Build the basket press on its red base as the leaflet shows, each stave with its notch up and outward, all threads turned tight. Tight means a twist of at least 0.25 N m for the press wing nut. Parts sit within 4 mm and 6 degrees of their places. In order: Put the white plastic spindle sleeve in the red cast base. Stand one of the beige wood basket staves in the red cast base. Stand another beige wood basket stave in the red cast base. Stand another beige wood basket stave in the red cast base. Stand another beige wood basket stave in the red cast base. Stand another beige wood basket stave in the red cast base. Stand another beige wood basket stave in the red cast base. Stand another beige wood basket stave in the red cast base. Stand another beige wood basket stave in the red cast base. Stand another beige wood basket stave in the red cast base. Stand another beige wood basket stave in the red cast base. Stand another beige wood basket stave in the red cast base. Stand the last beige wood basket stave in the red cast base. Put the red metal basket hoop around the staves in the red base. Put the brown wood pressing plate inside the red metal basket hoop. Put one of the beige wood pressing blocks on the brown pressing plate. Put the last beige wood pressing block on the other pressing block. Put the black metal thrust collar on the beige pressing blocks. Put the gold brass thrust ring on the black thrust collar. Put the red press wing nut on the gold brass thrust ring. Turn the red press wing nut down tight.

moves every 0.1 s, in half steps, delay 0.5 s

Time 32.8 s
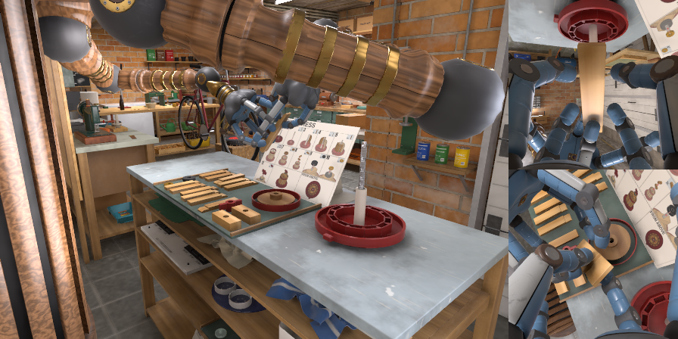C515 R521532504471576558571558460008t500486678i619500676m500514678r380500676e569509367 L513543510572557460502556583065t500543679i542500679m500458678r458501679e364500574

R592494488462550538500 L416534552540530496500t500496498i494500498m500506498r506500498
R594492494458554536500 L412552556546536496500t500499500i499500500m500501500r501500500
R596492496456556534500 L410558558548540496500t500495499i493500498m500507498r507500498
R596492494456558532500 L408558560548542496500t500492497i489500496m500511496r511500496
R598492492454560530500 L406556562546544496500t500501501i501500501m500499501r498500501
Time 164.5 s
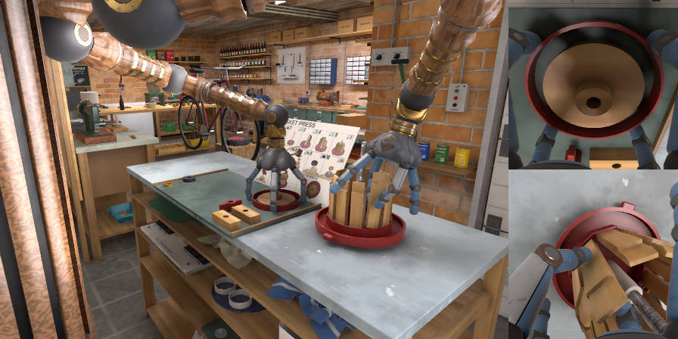C515 R580577457468594494486501599014t500484679i620500676m500517678r385500677e573458374 L518603529500600500599500486167t500595679i593500679m500408680r406500680e426501567

Rr488500491
hold
Rt500503500i512500490m500497500r496500496
Rt500506500m500495500
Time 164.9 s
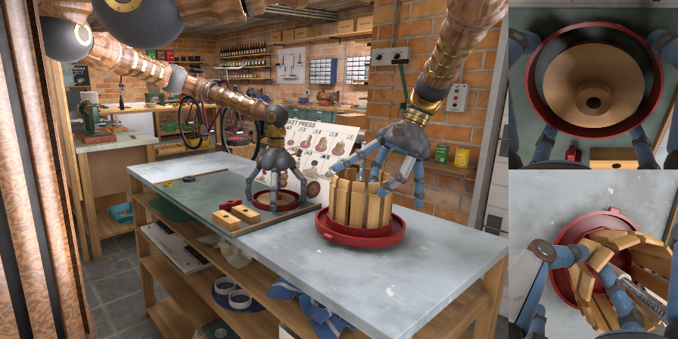C515 R581570457457590493486500599023t500478679i633500668m500521679r368500669e573460376 L518603529500600500599500486167t500595679i593500679m500408680r406500680e426501567

Rr499500499
Rt500506500m500494500
Rt500505500i503500497m500494500
Rt500502499m500498499
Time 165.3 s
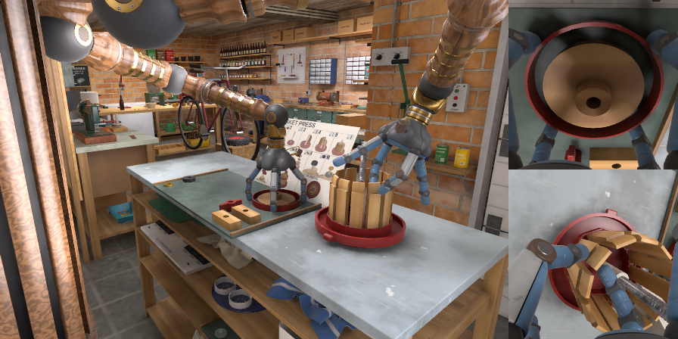C515 R581569457455589493485501599023t500478679i634500667m500521679r355500658e573460376 L518603529500600500599500486167t500595679i593499679m500408680r406499680e426501567

Rt500506496i500500499m500491495r503500503
Rt500502499i502500498m500497498r501500501
Rt500505498i502500498m500492497r503500503
Rt500509496i499500500m500487494r505500504
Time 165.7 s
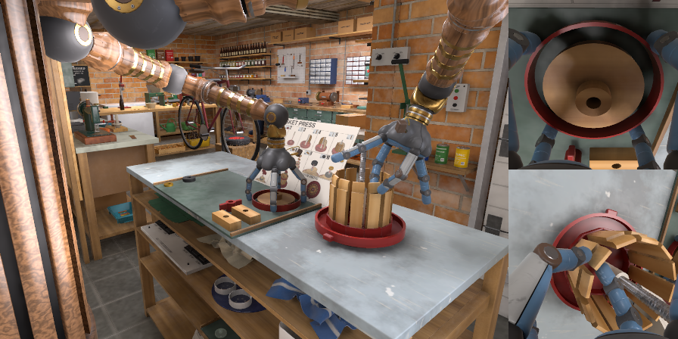C515 R581569457455589493485501599011t500485679i644500659m500516679r354500657e573460376 L518603529500600500599500486167t500595679i593499679m500408680r406499680e426501567

Rt500513493i496500504m500481489r508500506
Rt500511493i493500505m500484490r508500506
Rt500509495i494500504m500487492r508500506
Rt500508496i493500505m500489494r508500505
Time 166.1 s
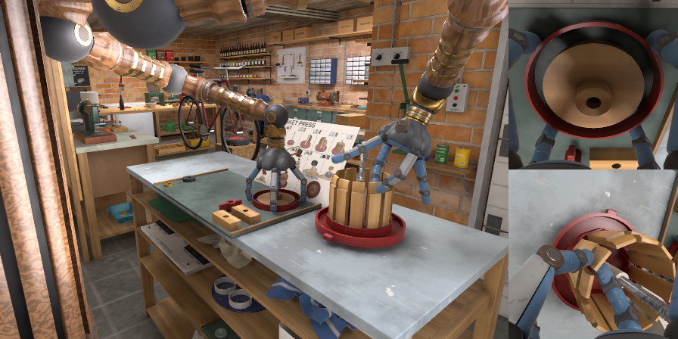C515 R581569457455589493485501599006t500487678i641500662m500513678r355500659e573460376 L518603529500600500599500486167t500595679i593499679m500408680r406499680e426501567

Rt500507496i492500505m500490494r508500505
Rt500505497i495500503m500492496r505500503 L496494500
Rt500502499i501500499m500497499r498500499 L496468500
Rt500499500i506500496m500500499r495500497 L498436498
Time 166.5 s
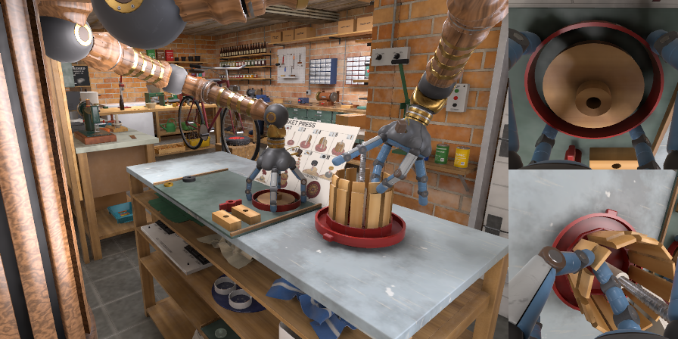C515 R581569457455589493485501599003t500489678i635500667m500512678r363500665e573460376 L518603529500600500599500486167t500595679i593499679m500408680r406499680e426501567

Rt500499500m500501500r495500497 L506400492
R496492498t500498499m500502499 L514378482
R498468496t500498499m500502499 L534376466
R500436494t500494500i503500498m500506500r497500498e496474492 L552386448
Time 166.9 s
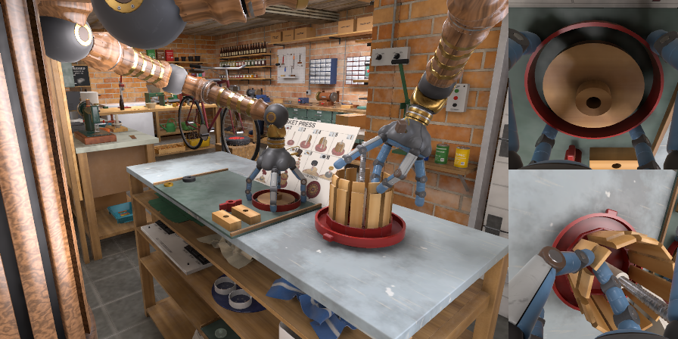C515 R581569457455589493485501599005t500488679i627500672m500512679r371500670e573460376 L518600529500600500599500486167t500595679i593499679m500408680r406499680e425500568

R500402490t500491501i508500494m500509501r493500495e492456484 L562392436
R498380482502500502500i510500492r491500493 L566394436
R494378468512500510500t500495500i509500492r492500493 L564394436
R494392450522500518500i507500494r495500495 L562394436
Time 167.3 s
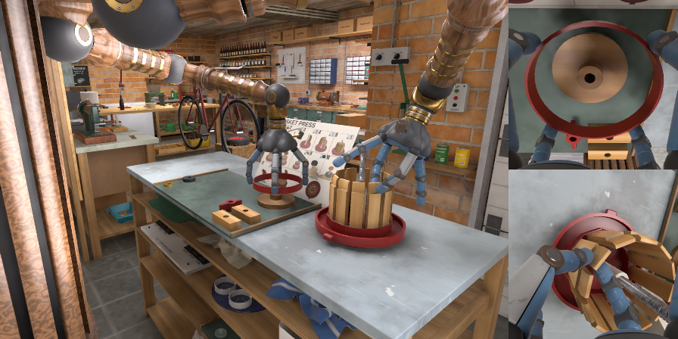C515 R581568457455589493485501599008t500486678i632500668m500514678r366500667e573458375 L521580527500600500599500486167t500594679i593499679m500408679r406499680e428487569

R494426420524500522500r497500497 L564398432
R492458392518500518500r498500498 L568408430500502498500
R490478376510500512500r498500499 L574434426
R486486370 L580460422
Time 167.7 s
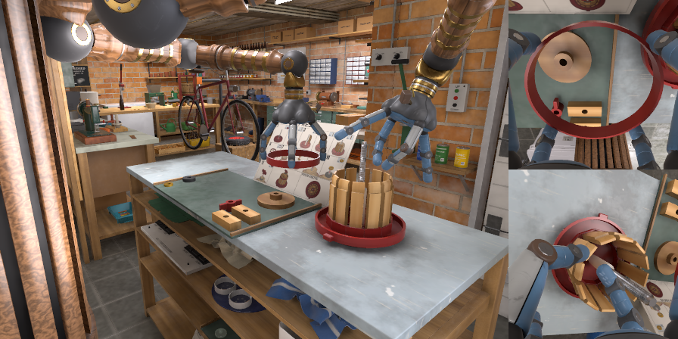C515 R581546454455589495486498599025t500478679i640500663m500522679r359500662e570445366 L535557514500600500599500486167t500594679i593499679m500408679r406499680e445475561

R484488368492500498500 L580490422
R482488368484500490500e456478420 L576514426
R482488370476500484500e456494420 L556542444
R484488374474500480500e456498426 L538562464
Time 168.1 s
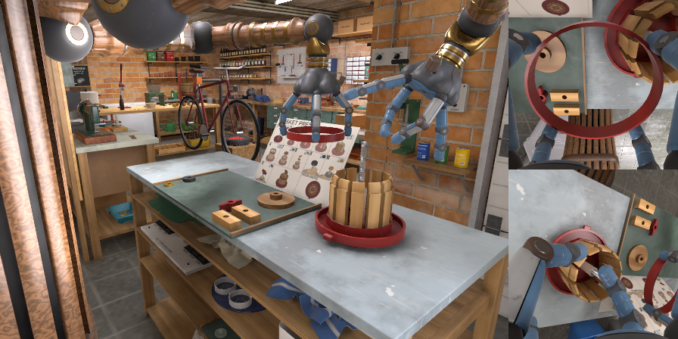C515 R579531432444583508487481597027t500476679i646500658m500523679r355500658e565443341 L553535496500600500599500486167t500594679i593499679m500408679r406499680e461465548

R486488398482498488500e464496446 L522576480
R490492428492498496500e474498464 L512582488
R494498462 L506572494
L504552496
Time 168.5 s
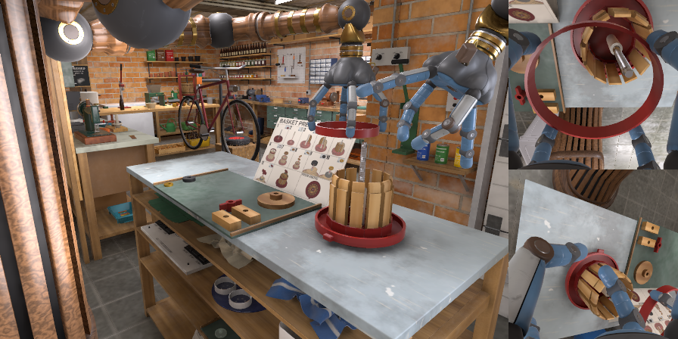C515 R577529406449586503487489598027t500476679i646500658m500523679r354500657e553437320 L568536481499600500599501485167t500594679i593499679m500408679r406499680e477467530

L500526500
hold
hold
Lm501516502r517499502
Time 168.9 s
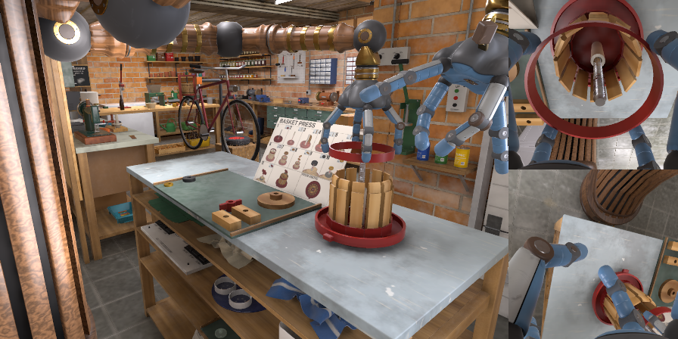C515 R575528386456590494486500599027t500476679i646500658m500523679r354500657e545436309 L574553476499600500599501486167t500594679i593499679m500408679r406499680e481476524

hold
hold
hold
L496496500
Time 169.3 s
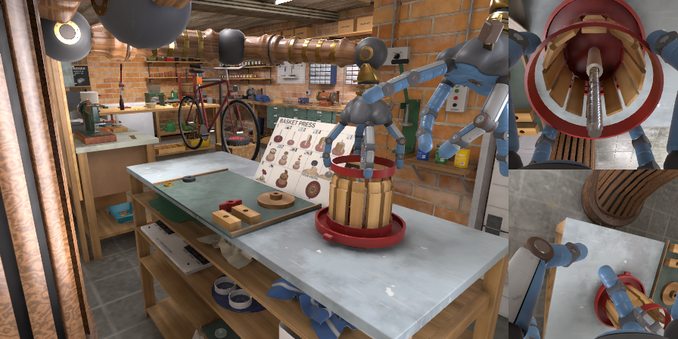C515 R576528386456589493486500599027t500476679i646500658m500523679r354500657e546436310 L575558476500600500599500485167t500594679i593499679m500408679r406499680e481478524

R496496500
R496496500
hold
hold
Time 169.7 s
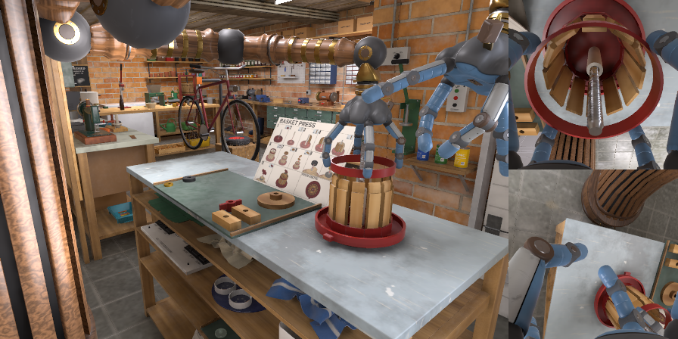C515 R575528385456589493486501599027t500476679i646500658m500523679r354500657e546436310 L574558476500600500599500485167t500594679i593499679m500407680r406499680e481478524

L496500500
L496504500
L496508500
L496512500
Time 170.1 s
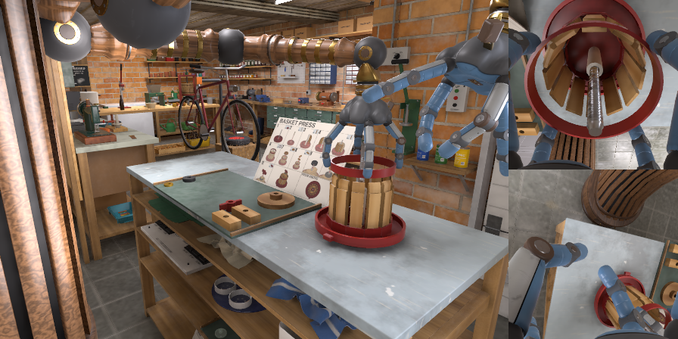C515 R575528385456589493486501599027t500476679i646500658m500523679r354500657e546435310 L574558476500600500599500485167t500594679i593499679m500407680r406499680e481478524

L496514500i483498502
L498514500
L498514500
L496514500
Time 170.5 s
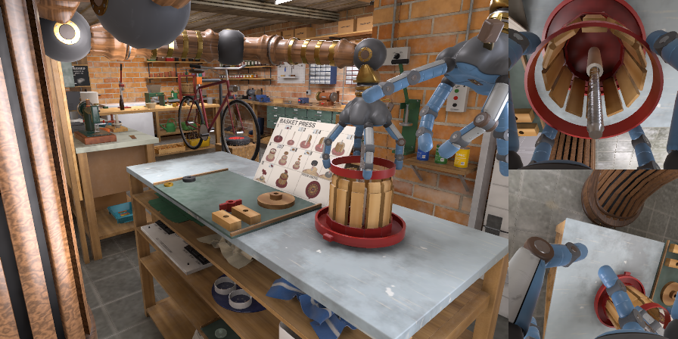C515 R576528386455589493486501599027t500476679i646500658m500523679r354500657e546436310 L574560476500600500599500485167t500594679i593499679m500407680r406499680e481479524

L496514500
L496516500
L496514500
L496508500
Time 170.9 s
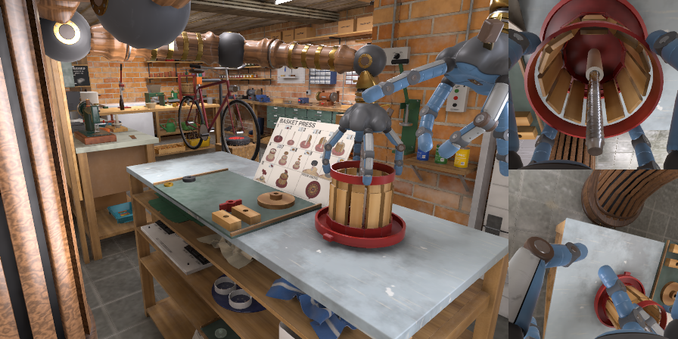C515 R575528386456589493486501599027t500476679i646500658m500523679r354500657e546435310 L575564476500600500599500485167t500594679i593499679m500407680r406499680e481481523

hold
L496498500
L496496500i483497502m499517502r517500502
hold
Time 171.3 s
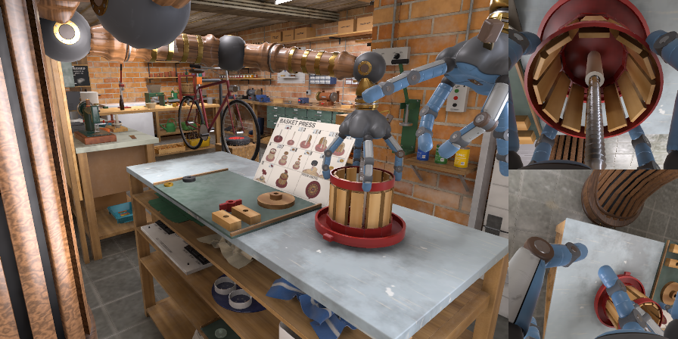C515 R575528386456589493486501599027t500476679i646500658m500523679r354500657e546435310 L574568476500600500599500485167t500594679i593499679m500407680r406499680e481483523

L496498500t500493500i487498501m500513501r513500501
Lt500498501i496500501m500504501r504500501
Lt500501500i501501500m501500500r499500500
Lt500501500i502500500m501499500r499500500
Lt500502500i502500500m501498500r499500500
Lt500502500i502500500m500498500r498500500
Lt500506500i506500500m500494500r494500500
Lt500507500i507501500m500493500r492500500
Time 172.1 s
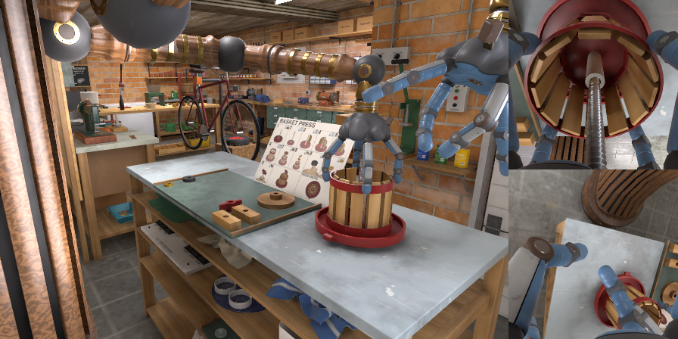C515 R575528385456589493486501599027t500476679i646500658m500523679r354500657e546436310 L574568476500600500599500486172t500597679i595499679m500405679r404499679e481483523

Lt500505500r495501500
hold
Li501500500m500499500
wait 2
L496496500
L496488500t500497500i498500500m500502500r502500500
